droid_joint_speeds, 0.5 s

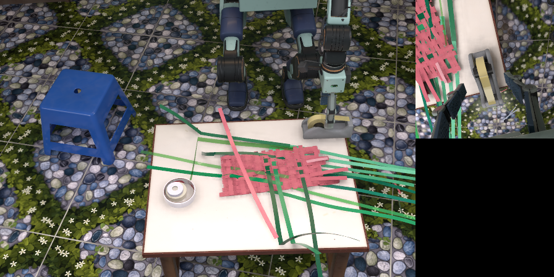R joints -37 49 -32 92 32 49 -97, 551 144 94, 0 0 -100, -100 0 0, 89. Torso joints 19. Camera 1719 -126 1312, -66 -6 -75, -1 100 -7

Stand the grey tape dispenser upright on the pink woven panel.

[0.07, 0.20, 0.11, -0.03, 0.09, -0.18, -0.05, 0.36, -0.001]
